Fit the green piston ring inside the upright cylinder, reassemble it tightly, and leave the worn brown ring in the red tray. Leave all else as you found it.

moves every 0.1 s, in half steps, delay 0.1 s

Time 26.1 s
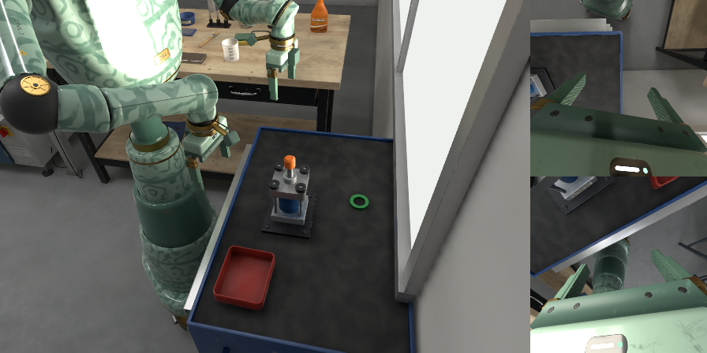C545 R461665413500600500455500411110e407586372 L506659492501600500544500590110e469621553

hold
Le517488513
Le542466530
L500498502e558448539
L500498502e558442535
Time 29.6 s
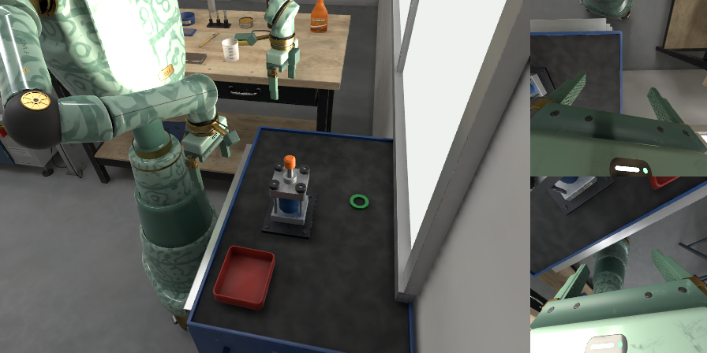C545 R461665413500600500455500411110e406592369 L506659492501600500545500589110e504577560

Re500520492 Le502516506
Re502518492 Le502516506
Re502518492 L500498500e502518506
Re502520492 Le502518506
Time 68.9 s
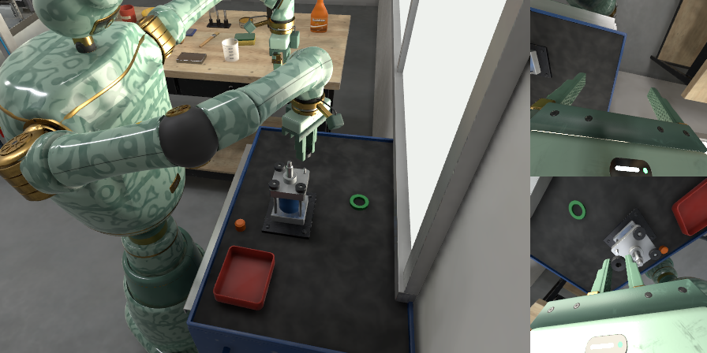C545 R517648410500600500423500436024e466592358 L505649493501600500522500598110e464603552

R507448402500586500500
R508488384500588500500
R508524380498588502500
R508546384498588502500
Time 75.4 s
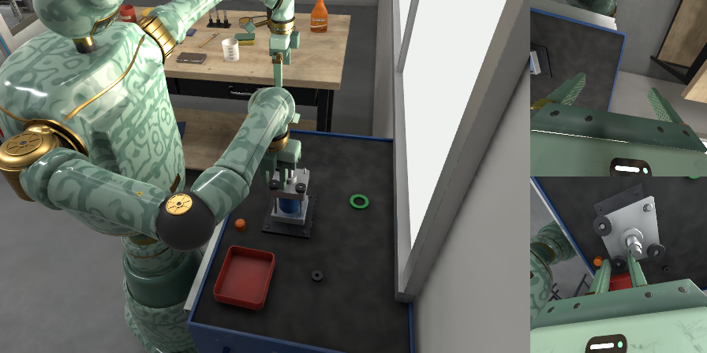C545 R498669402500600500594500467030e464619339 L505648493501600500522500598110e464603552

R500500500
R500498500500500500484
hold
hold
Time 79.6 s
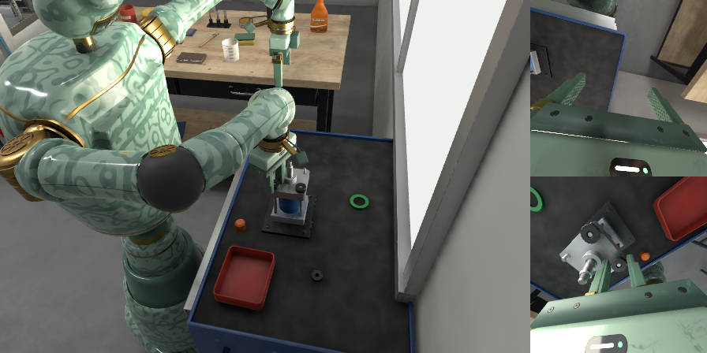C545 R498669402500600500422500437029e463599341 L505648493501600500522500598110e464603552

R500500500500626500500
R500500500500624500500
R498500500500624500500
R498498500500624498500
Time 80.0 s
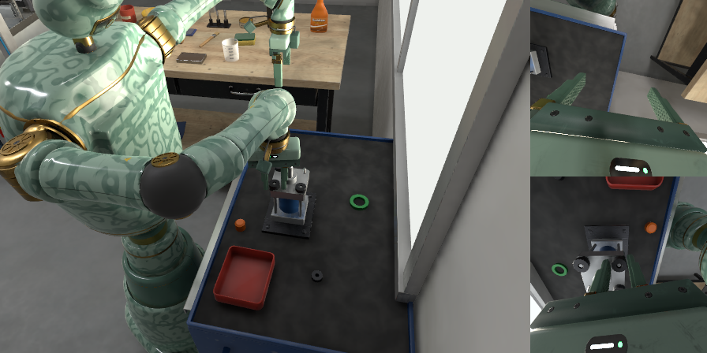C545 R498669402500600500402500522029e463602340 L506648493501600500522500598110e464603552

R498500500498626500500
R500500500498626500500
R500500500500626500500
R500498500500624500500
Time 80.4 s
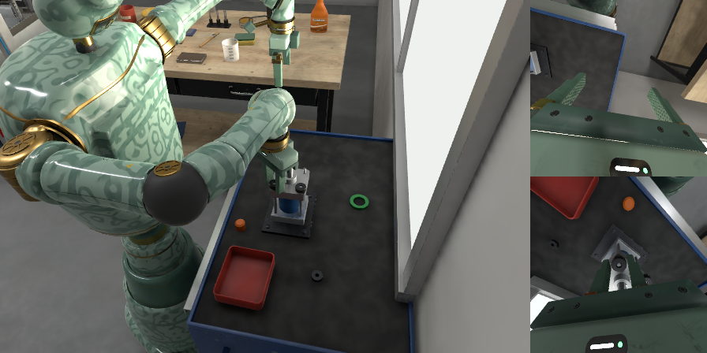C545 R498669402500600500457500590029e464605339 L505649493501600500522500598110e464603552

R498498500500624500500
R498500500498624500500
R498500500498624500500e502526498
R500498500500624500500
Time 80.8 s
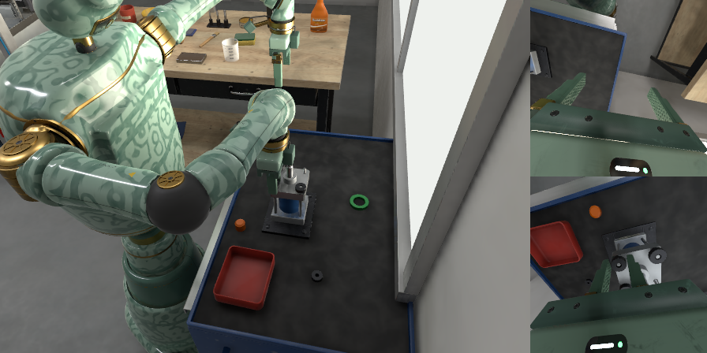C545 R498669402500600500543500590029e464610339 L505648493501600500522500598110e464603552

R500500500500626500500
R498500500500626500500
R498500500498626500500
R500498500498624500500
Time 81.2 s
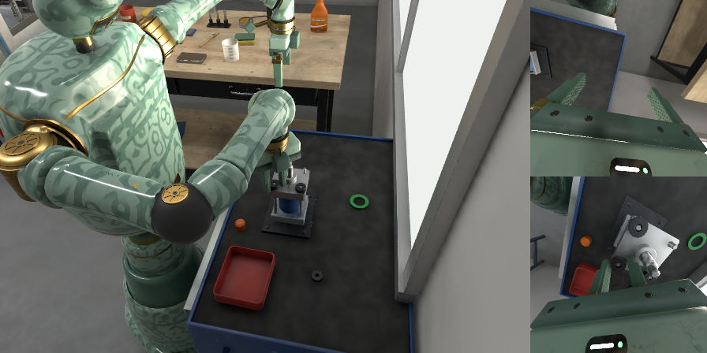C545 R498669402500600500598500521029e464615339 L505648493501600500522500598110e464603552

R500500502500612500485
R498500500500560500500
R500500500500496500500
R500500500500434500500
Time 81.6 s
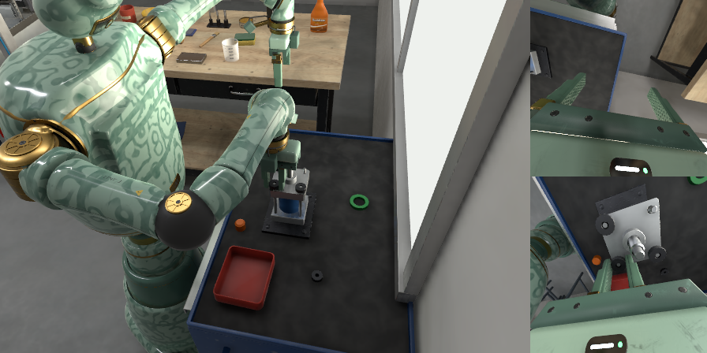C545 R498669402500600500597500478024e464618339 L505648493501600500522500598110e464603552

R500500500500394500500
R500500500500378500500
R500500500500376500500
R500500500500374500500e500482502
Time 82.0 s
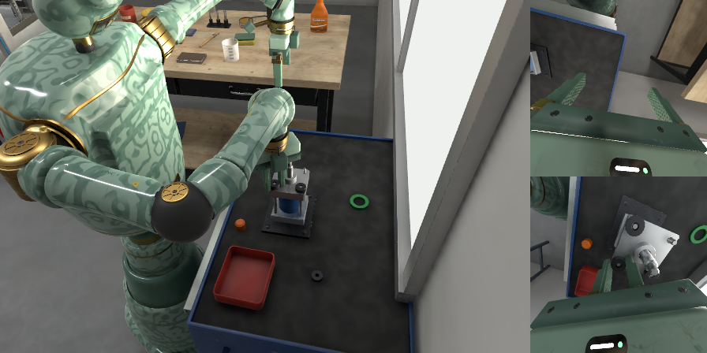C545 R498669402500600500583500555024e464612339 L505648493501600500522500598110e464603552

R500500500500374500500
R500500500502374500500
R500500500502376500500
R500500500500376500500
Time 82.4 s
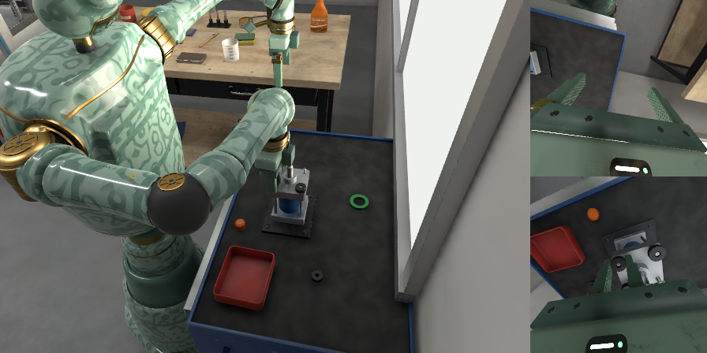C545 R498669402500600500509500600024e464608339 L505648493501600500522500598110e464603552

R500500500500374500500
R500500500500374500500
R500500500500374500500
R500500500502374500500
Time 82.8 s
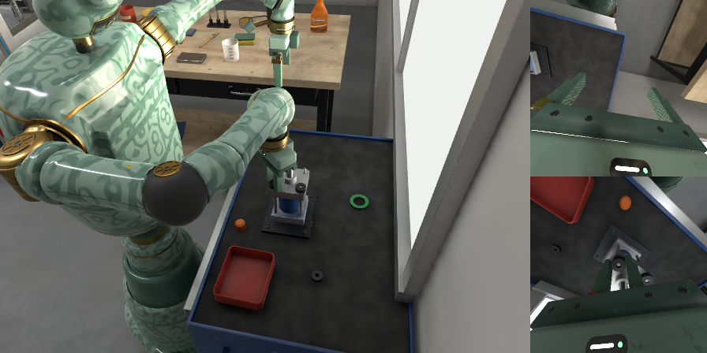C545 R498668402500600500427500569024e463603340 L505648493501600500522500598110e464603552

R500500500502374500500
R500500500500376500500
R500500500500376500500
R500500500500374502500
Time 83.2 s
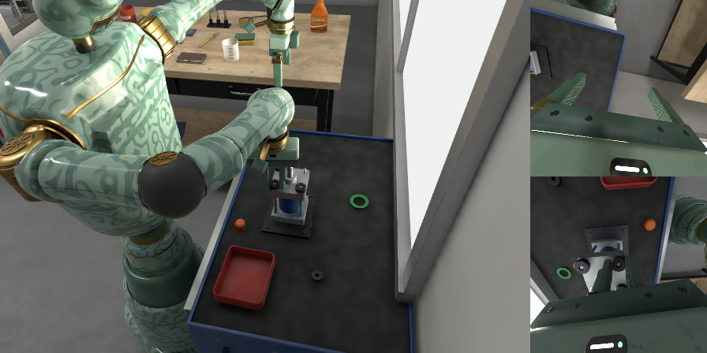C545 R498668402501600500401501486024e463600341 L505648493501600500522500598110e464603552

R500500500500374502500
R500500500500376500500
R500500500500374500500
R500500500500374500500
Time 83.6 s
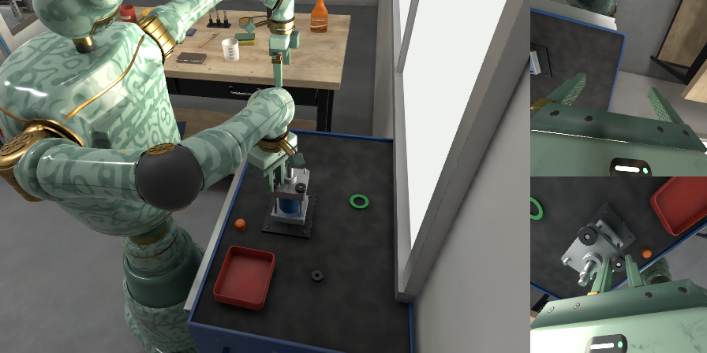C545 R498668402500600500450500414024e463597342 L505648493501600500522500598110e464603552

R500500500500382500500
R500500500500424500500
hold
hold
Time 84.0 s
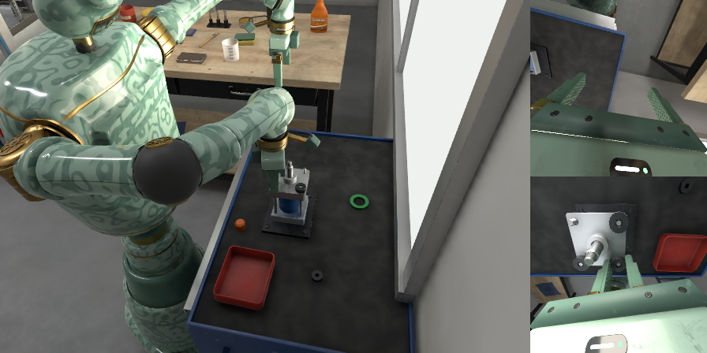C545 R498668402501600500503500400024e462595342 L505648493501600500522500598110e464603552

R500500500500500500500
hold
R500500500500502500510
R500500500500516500506
R500500500500536500500
R498500500500572500500
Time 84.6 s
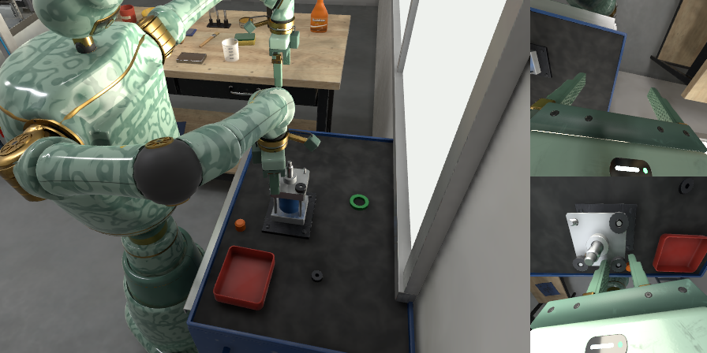C545 R498668402500600500496500400030e462596342 L505648493501600500522500598110e464603552

R498500500500604500500
R498498500500620500500e502520492
R500498498500626500500
R500500498500626500500
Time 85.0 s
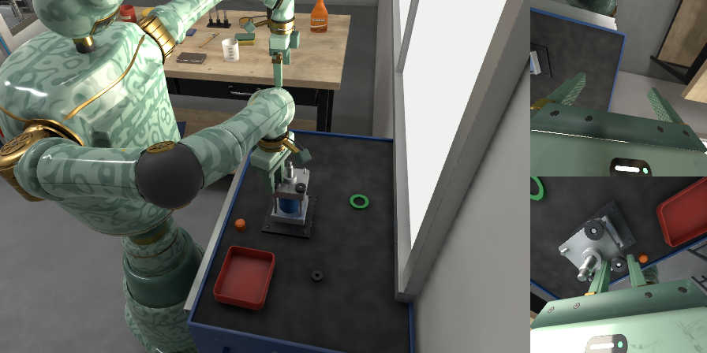C545 R498668403500600500430500429030e463599341 L505648493501600500522500598110e464603552

R500500500500624500500
R498500502500626500500
R498498500500624500500
R498498500500624500500
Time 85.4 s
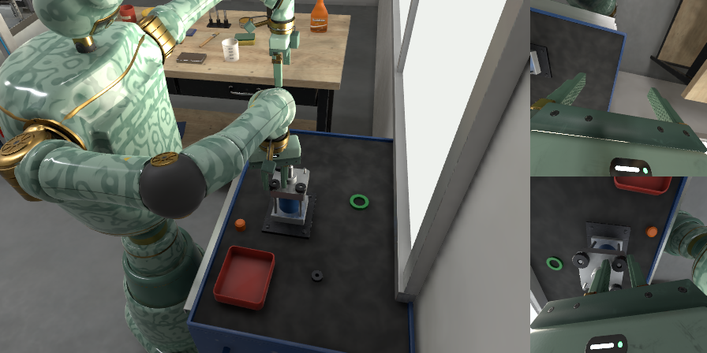C545 R498668402500600500401500511030e463602340 L505648493501600500522500598110e464603552

R498500500498624500500
R500500500498624500500
R500500500500624500500
R500500500500626498500
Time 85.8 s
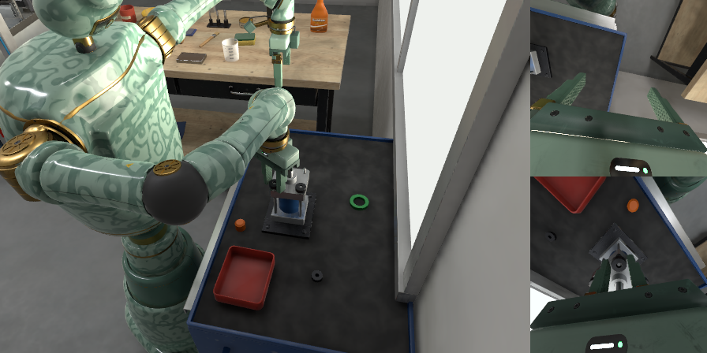C545 R498668402500600500447500585030e464605339 L505648493501600500522500598110e464603552

R498498500500626500500
R498498500500624500500
R500500500498624500500
R498500500498624500500
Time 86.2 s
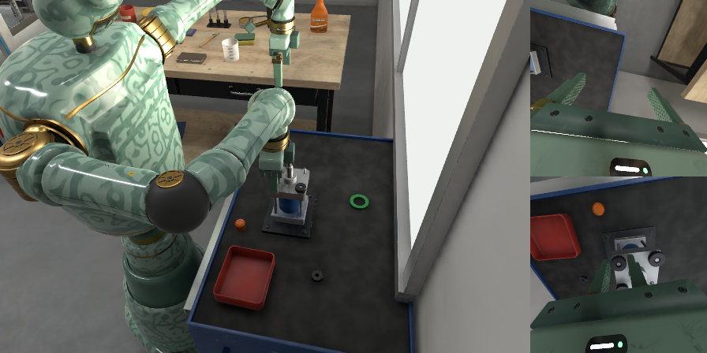C545 R498668402500600500533500594030e464609339 L505648493501600500522500598110e464603552

R500500500500626500500
R500500500500626500500
R500498500500624500500
R498498500500624500500
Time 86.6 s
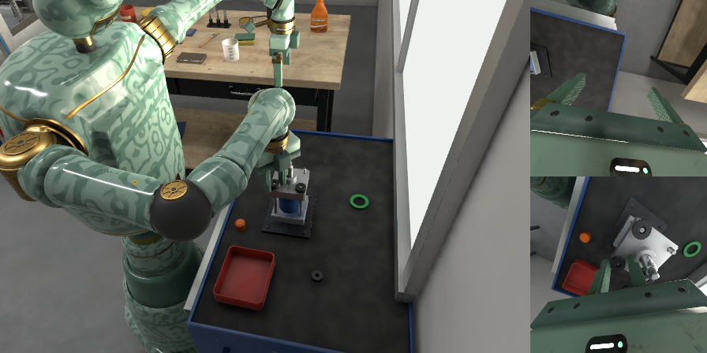C545 R498668402500600500595500533030e464614339 L505648493501600500522500598110e464603552

R498500500500614500484
R498500500500560500500
R500500500500496500500
R500500500500434500500
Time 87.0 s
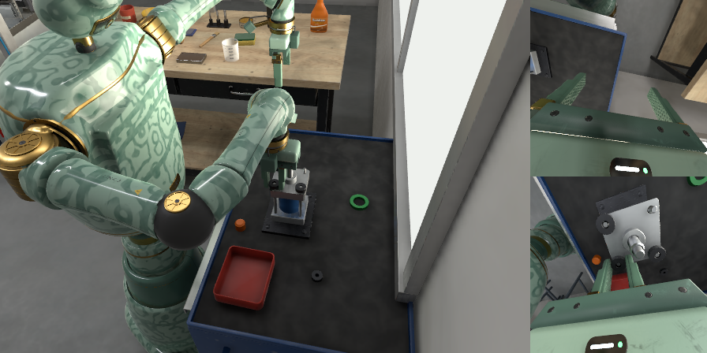C545 R498668402500600500597500474024e464617338 L505648493501600500522500598110e464603552

R500500500500394500500
R500500500500378500500
R500500500500376500500
R500500500500374500500e500482502
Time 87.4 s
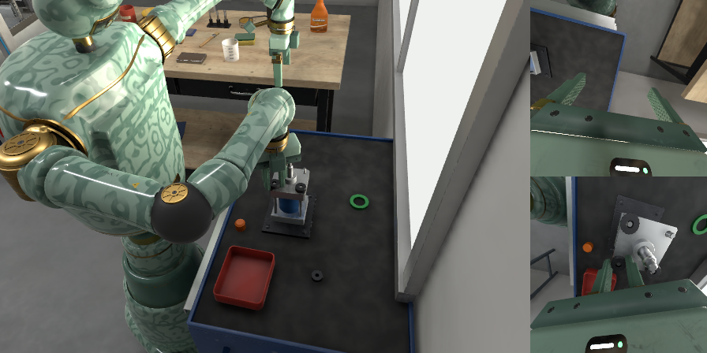C545 R498668402500600500589500546024e464611339 L505648493501600500522500598110e464603552

R500500500500374500500
R500500500500374500500
R500500500500376500500
R500500500502374500500
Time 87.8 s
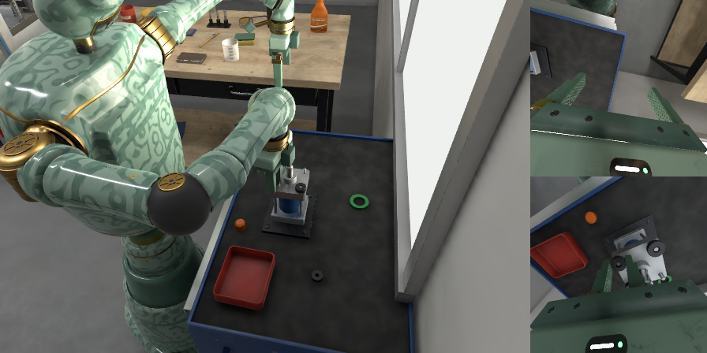C545 R498668402500600500519500598024e464607339 L505648493501600500522500598110e464603552

R500500500502376500500
R500500500502374500500
R500500500502376500500
R500500500502376500500
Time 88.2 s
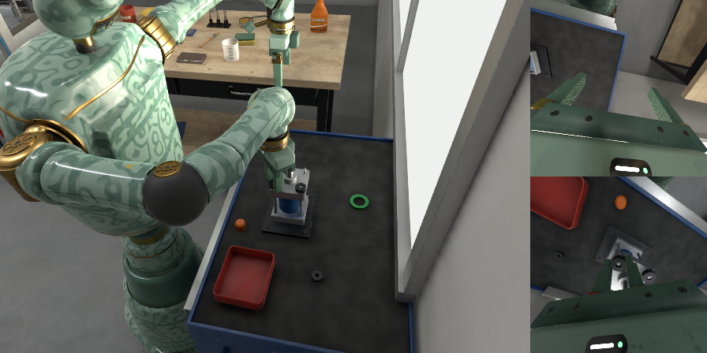C545 R498668402500600500435500576024e463603340 L505648493501600500522500598110e464603552

R500500500500376500500
R500498500500374500500
R500498498502376500500
R500498498500376500500
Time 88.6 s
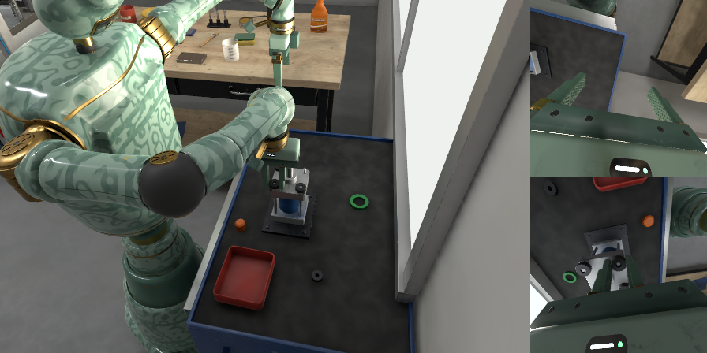C545 R498668403500600500400500497024e463599341 L505648493501600500522500598110e464603552

R500498498500376500500
R500498498500374500500
R500498498500374500500
R500498500500374500500
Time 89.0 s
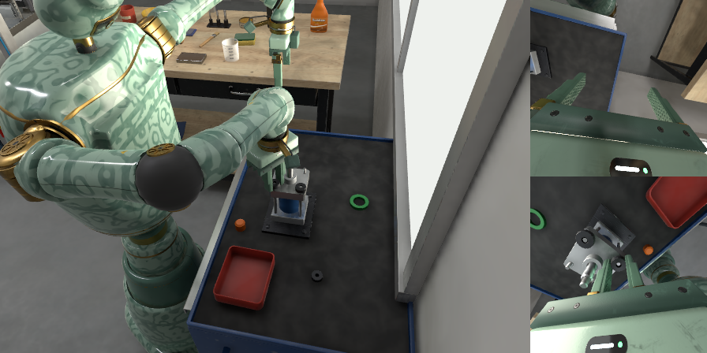C545 R498668402500600500440500420024e462597341 L505648493501600500522500598110e464603552

R500498500500382500500
R500498500500426500500
R500498500500470500500
hold
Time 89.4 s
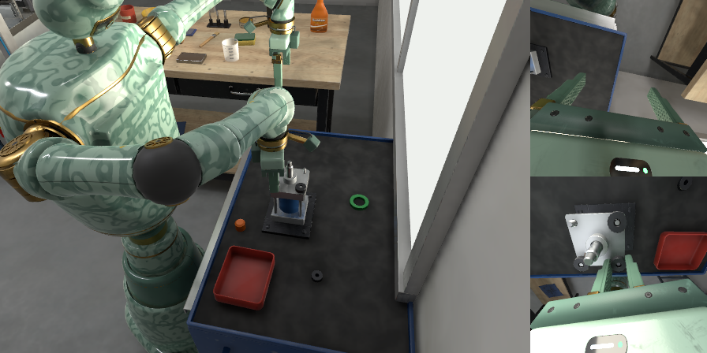C545 R498668402500600500503500400024e462595342 L505648493501600500522500598110e464603552

hold
R500498500500516500510
R500498500500538500506
R500500500500574500500
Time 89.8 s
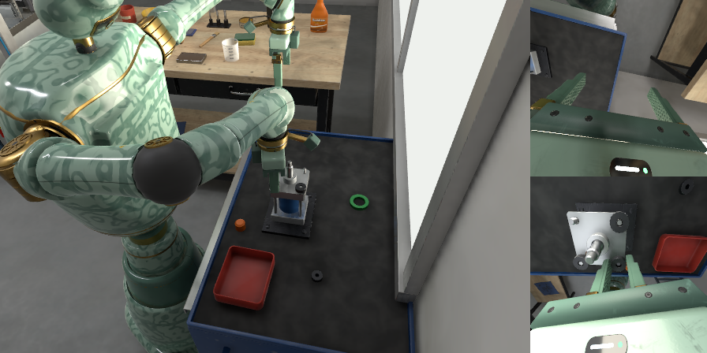C545 R498668402500600500496500400033e462595342 L505648493501600500522500598110e464603552

R498500498500604500500
R498500498500622500500
R498500500500624500500
R500500500500626500500e504520496
